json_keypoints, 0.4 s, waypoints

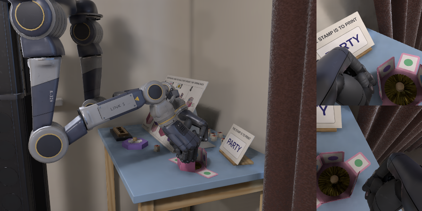R 436 -79 49, -4 32 -95, 87 -46 -20, 0, tips 21 44 80, 17 47 124, 6 43 74, -10 40 66, -22 39 60. L 487 36 50, -4 -38 -93, -99 13 -2, 0, tips 21 -44 81, 17 -47 124, 6 -44 75, -10 -40 66, -22 -39 60. Base. Camera 369 -886 369, -1 98 -18, 100 1 -2
{"right": {"points": [441.2, -117.6, 162.0, 427.2, -74.3, 50.5, 444.6, -83.4, 46.6], "thumb": [20.8, 44.2, 80.4], "index": [17.3, 47.0, 124.3], "middle": [6.0, 43.3, 74.2], "ring": [-10.3, 39.9, 65.7], "little": [-22.2, 39.1, 59.6]}, "left": {"points": [491.3, 81.6, 161.0, 477.1, 37.8, 49.7, 496.9, 35.2, 50.0], "thumb": [21.3, -43.9, 80.6], "index": [17.4, -46.6, 124.1], "middle": [6.0, -43.7, 74.7], "ring": [-9.9, -40.1, 66.5], "little": [-22.4, -38.9, 59.8]}, "base": [0.0, 0.0, 0.000]}

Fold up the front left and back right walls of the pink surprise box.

{"right": {"points": [457.6, -126.3, 184.3, 436.0, -91.0, 71.2, 454.3, -98.0, 67.3], "thumb": [20.6, 44.4, 79.9], "index": [16.6, 48.3, 124.6], "middle": [6.2, 44.0, 74.9], "ring": [-10.3, 39.9, 65.6]}, "left": {"points": [482.7, 80.6, 198.1, 468.2, 44.9, 84.0, 488.1, 43.0, 83.8], "thumb": [21.3, -44.1, 80.7], "index": [16.9, -48.0, 125.1], "middle": [6.0, -43.7, 74.6], "ring": [-10.0, -40.2, 66.6], "little": [-22.0, -38.4, 60.0]}, "base": [0.1, -0.1, 0.000]}
